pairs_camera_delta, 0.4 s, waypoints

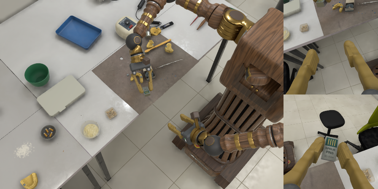R 17 -25 1257, 25 97 7, -96 25 -10, 25. L 145 113 1167, -50 -30 81, 79 -53 29, 50. Camera 1272, 1 -47 -88

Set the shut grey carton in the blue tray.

R: position x=-48 y=-54 z=+26 rotation rx=+2.0 ry=+10.2 rz=+16.0 grip=-3 | L: position x=+26 y=+23 z=-30 rotation rx=+0.0 ry=+0.0 rz=+0.0 grip=+30
